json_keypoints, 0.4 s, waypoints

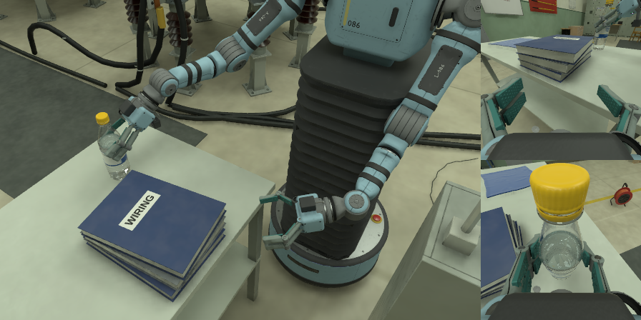R 594 -504 129, 76 -30 -58, -36 -93 0, 62. L 541 -46 58, 56 -80 -21, -82 -57 0, 120. Camera 1038 209 804, -61 -39 -69, -54 84 0
{"right": {"points": [502.9, -468.3, 198.3, 609.1, -465.9, 129.1, 579.4, -541.9, 129.0]}, "left": {"points": [473.9, 50.7, 83.6, 483.7, -85.5, 58.4, 598.2, -5.6, 58.2]}}

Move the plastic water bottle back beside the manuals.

{"right": {"points": [504.9, -475.2, 199.8, 608.8, -479.9, 130.6, 582.5, -544.7, 130.8]}, "left": {"points": [472.9, 50.8, 84.3, 483.2, -85.3, 59.0, 597.5, -5.0, 59.0]}}
